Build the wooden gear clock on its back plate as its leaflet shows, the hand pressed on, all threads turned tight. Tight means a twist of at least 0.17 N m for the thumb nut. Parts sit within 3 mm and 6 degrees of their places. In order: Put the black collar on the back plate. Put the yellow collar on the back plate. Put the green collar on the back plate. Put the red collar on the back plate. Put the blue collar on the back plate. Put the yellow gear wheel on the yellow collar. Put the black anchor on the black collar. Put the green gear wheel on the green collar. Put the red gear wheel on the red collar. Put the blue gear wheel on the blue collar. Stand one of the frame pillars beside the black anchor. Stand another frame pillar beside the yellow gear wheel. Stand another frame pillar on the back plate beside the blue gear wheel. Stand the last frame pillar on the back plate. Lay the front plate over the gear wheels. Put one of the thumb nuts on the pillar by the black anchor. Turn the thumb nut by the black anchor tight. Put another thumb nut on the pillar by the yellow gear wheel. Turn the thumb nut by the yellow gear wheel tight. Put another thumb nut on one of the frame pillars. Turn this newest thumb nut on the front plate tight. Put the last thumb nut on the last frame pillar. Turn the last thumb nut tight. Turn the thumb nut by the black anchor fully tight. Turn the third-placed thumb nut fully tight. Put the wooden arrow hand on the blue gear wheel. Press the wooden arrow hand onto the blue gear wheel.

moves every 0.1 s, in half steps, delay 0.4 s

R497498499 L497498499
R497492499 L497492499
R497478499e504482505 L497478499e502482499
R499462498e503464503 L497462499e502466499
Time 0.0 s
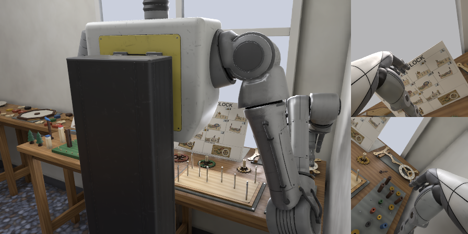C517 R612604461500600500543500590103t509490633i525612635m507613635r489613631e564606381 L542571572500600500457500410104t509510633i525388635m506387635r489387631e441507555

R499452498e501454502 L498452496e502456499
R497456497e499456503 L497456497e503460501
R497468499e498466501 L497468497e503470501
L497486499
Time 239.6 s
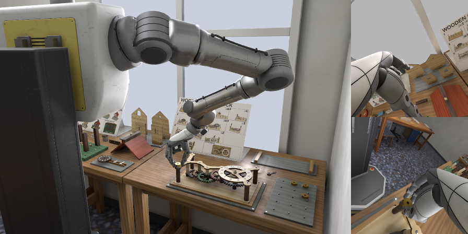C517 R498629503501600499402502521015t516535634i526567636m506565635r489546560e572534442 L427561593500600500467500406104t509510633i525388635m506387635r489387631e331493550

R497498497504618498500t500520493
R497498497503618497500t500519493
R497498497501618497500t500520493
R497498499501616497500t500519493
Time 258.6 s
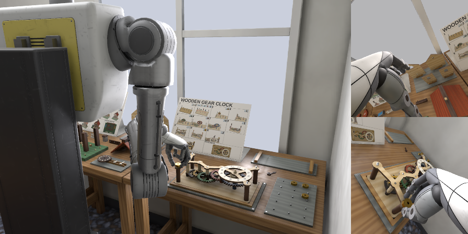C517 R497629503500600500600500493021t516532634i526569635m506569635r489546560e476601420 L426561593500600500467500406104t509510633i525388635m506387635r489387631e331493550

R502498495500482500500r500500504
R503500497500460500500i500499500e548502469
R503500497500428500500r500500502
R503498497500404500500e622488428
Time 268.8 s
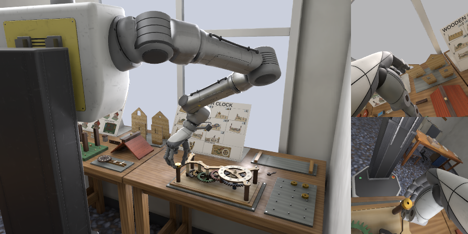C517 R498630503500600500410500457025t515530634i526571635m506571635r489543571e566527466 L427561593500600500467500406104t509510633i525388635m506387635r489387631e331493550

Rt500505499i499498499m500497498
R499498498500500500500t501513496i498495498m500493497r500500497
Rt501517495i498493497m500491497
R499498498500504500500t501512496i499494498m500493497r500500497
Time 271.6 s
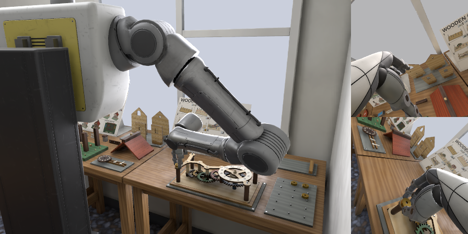C517 R499630503499600504489496599012t516535633i528566635m507561634r489546560e547574400 L427561592500600500467500406104t509510633i525388635m507387635r489387631e331493550

Rt503534484
Rt503534485i496480492m500489495
Rt503534485m500490495
R494500500t503534485
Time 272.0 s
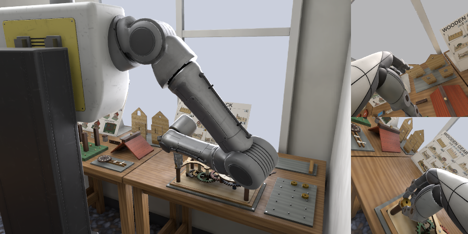C517 R499630503500600505498495600012t516535633i526567636m506561634r489546560e542578398 L427561593500600500467500406104t509510633i525388635m507387635r489387631e331493550

Rt503534485
Rt503534485
Rt503534485
Rt503534485
R494500500500502500500t503534485m500490496
R492500501500514500500t503534485
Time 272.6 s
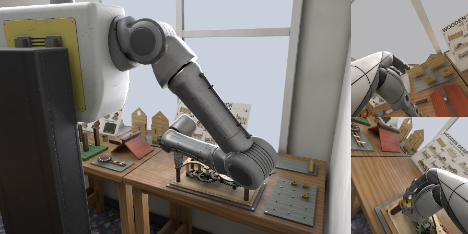C517 R499630503500600505498495600012t516536633i527567636m506561634r489546560e542578398 L427561593500600500467500406104t509510633i525388635m506387635r489387631e331493550

R491500499500526500500t503534485
R491500499501534502500t503534484
R492500501500532500500t502534485m500490495
R492500501500522500500t502534485
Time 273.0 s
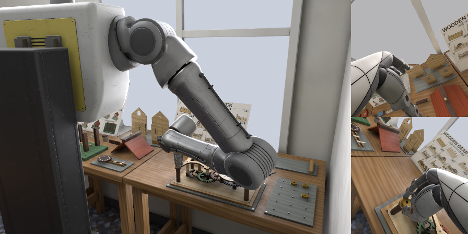C517 R499630503500600505500495600012t516535633i527567636m506561634r489546560e540579397 L427561593500600500467500406104t509510633i525388635m506387635r489387631e331493550

Rt502534485
Rt502534485
Rt502534485
Rt502534484i495479491
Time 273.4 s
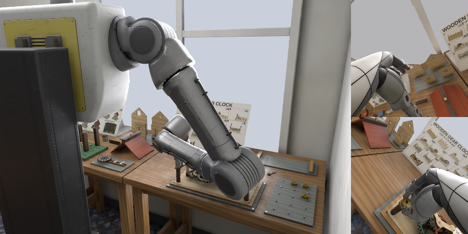C517 R499630502501600505520495598012t516535633i527567636m506561635r489546560e531585396 L427561593500600500467500406104t509510633i525388635m506387635r489387631e331493550

Rt502531487i496481493m500491496
Rt501515495i498491497m500496498
Rt500501500i501500500m499500500
Rt500499500i500501500m500501500
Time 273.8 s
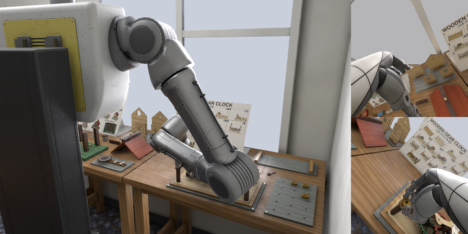C517 R499630502501600505522495597013t516535634i527567636m506561635r489546560e530585396 L427561593500600500467500406104t509510633i525388635m506387635r489387631e331493550

Ri500501500
Rt500501499i500501500m501501500
Rt500500499i500502500m500502500
Rt500497499i500505500m500508500r500499502
Rt499495500i499505500m501513500r500499505
Rt499495500m501512500r500499506
Rt500498501m501506501r500499506
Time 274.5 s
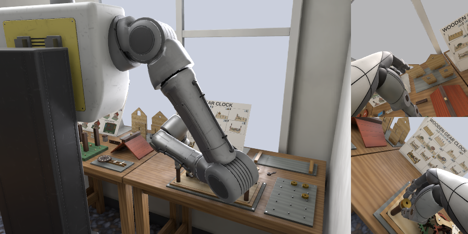C517 R498630503501600505523495597017t515532634i527568636m506563635r489546560e530586396 L427561593500600500467500406104t509510633i525388635m506387635r489387631e331493550

R499498498m500500501r500499506
Rt500502501r500499505
R499496498m500498500
R499494498t500501500
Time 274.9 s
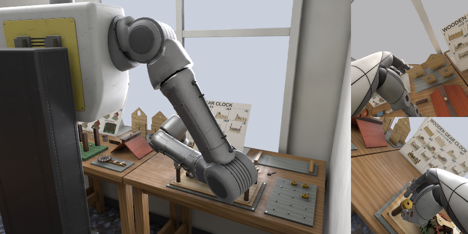C517 R498630503501600505523495597031t515527633i526573636m507575635r489545565e529586396 L426561593500600500467500406104t509510633i525388635m506387635r489387631e331493550

R500494500496488500500m500499500
R502496499490472502500
R503498501490442502500
R502500499494412500500e635400554
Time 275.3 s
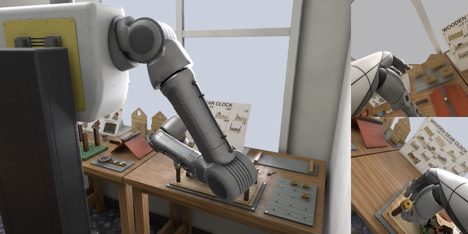C517 R498629503501600505523495597029t515528634i526573636m507574636r489544571e529586396 L427561593500600500467500406104t509510633i525388635m506387635r489387631e331493550

R502500499498392501500
R501500497499388503500
R502498499499390503500
R502498499499392503500
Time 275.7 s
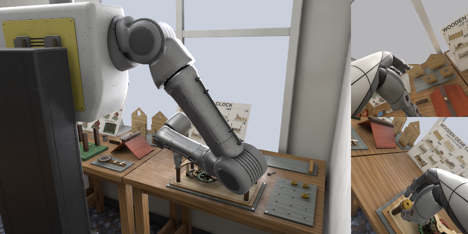C517 R497629503501600499485501599029t515528634i526574636m507573636r489544571e547575403 L426561593500600500467500406104t509510633i525388635m507387635r489387631e331493550

R504498500499394503500
R504496500499398503500e521374671
R504494500498416501500
R497494499496454502500
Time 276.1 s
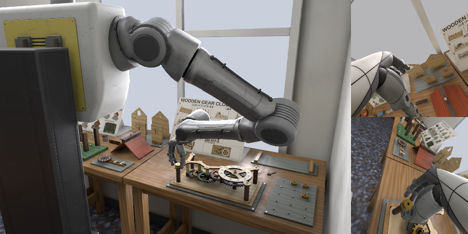C517 R498630503502600500426501567029t515528634i526574636m507573636r489544571e569547427 L427561593500600500467500406104t509510633i525388635m507387635r489387631e331493550

R497496497496484502500
hold
R498498496
Rt501503500i500496500m500496500
